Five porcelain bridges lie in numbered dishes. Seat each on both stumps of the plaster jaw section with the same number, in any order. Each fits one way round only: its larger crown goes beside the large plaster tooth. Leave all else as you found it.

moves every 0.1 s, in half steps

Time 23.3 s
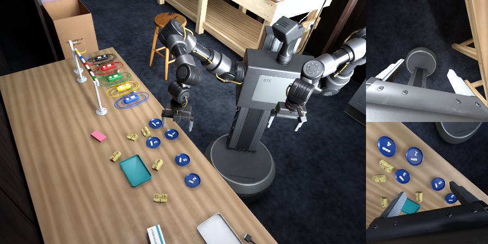C546 R506721447500600500599500487110e498638508 L623707441500600500401500513110e682613468

R500500500500500500460
R499502502500498500460
R500504504500494500460
R498512510500482500460
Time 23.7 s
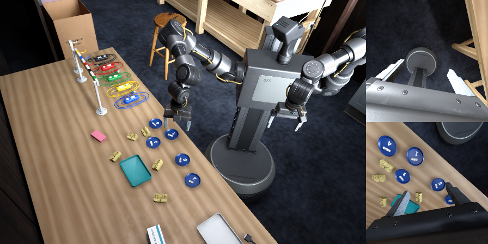C546 R506722448500600500600500490083e497639508 L623707441500600500401500513110e682613468

R495524520500464500460
R490536531500446500460
R489548539500434500460
R487552543500426500467
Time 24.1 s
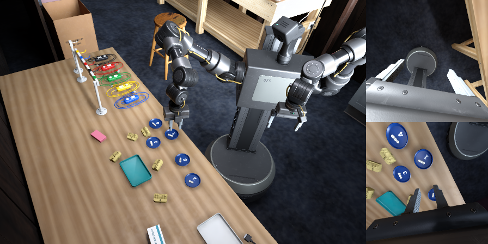C546 R504730454500600500595500531026e493643512 L623707441500600500401500513110e682613468

R486554544500424500500
R487556543500424500500
R487560543500424500500
R489564539500430500500
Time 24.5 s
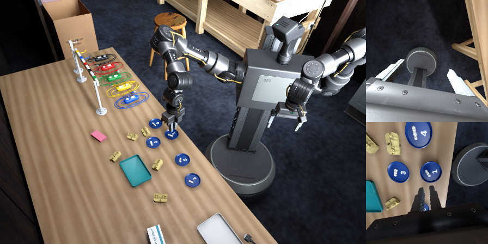C546 R501743463500600500565500576014e487651519 L623707441500600500401500513110e682613468

R491564533500442500500
R494550523499458502500
R496528514499476502500
R499510506500490500500
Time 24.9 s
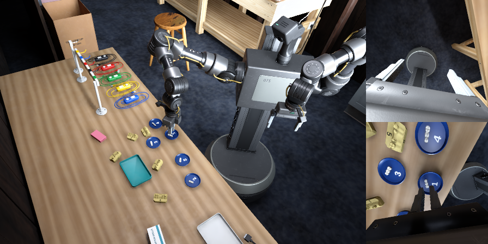C546 R500752468500600500542500591014e483658522 L623707441500600500401500513110e682613468

hold
hold
R500502500
R497510501
R496518500502502501500
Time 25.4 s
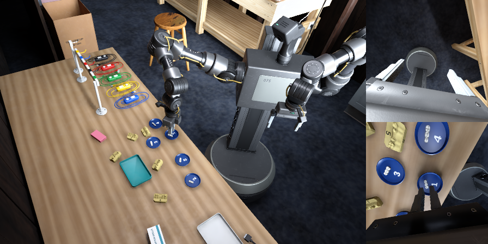C546 R500753468500600500542500591014e483659522 L623707441500600500401500513110e682613468

R495522502
R496524500
R497524501
R500520500499500502500
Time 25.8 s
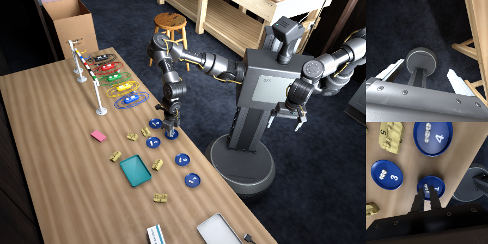C546 R499758468500600501543499590014e482662520 L623707441500600500401500513110e682613468

R500514500
R502510501
R500504500
hold
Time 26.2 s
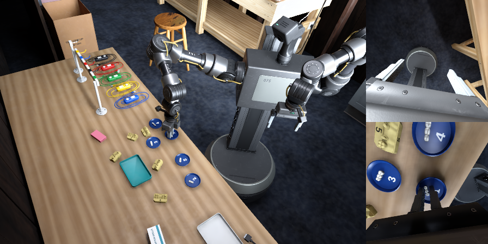C546 R499760468499600500543500590014e482663519 L623707441500600500401500513110e682613468

R500500500500500500493
hold
hold
hold
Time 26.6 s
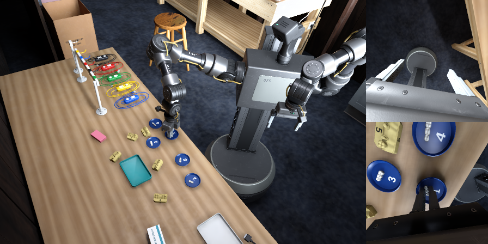C546 R499760468499600500543500590010e482663519 L623707441500600500401500513110e682613468

hold
R500498500500500500497
R500498500500500500497
R500500500500500500497
R500500500500500500497
R500498500500500500497
R502482501500500500497
R502466501500502500497
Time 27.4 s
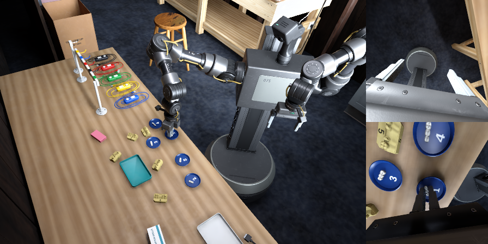C546 R499758468499600500543500590010e482662520 L623707441500600500401500513110e682613468

R499454497500504500497
R498452490500508500497
R495458473500522500497
R489468456500538500497
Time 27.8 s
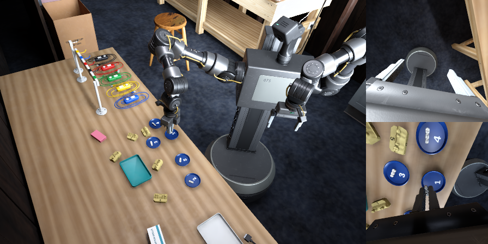C546 R498748464499600500553500585010e484656520 L623707441500600500401500513110e682613468

R481482436500554500497
R477492421500566500497
R475498414500574500497
R476498412500576500497
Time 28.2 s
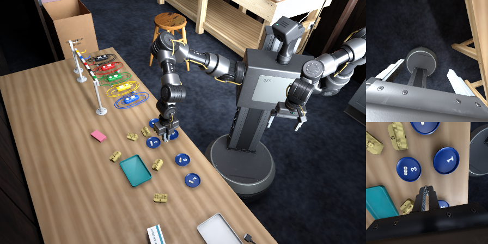C546 R493747448500600501587500549010e489652506 L623707441500600500401500513110e682613468

R475500414500576500497
R475502414499574502497
R475506414499574502497
R476508417499572502497
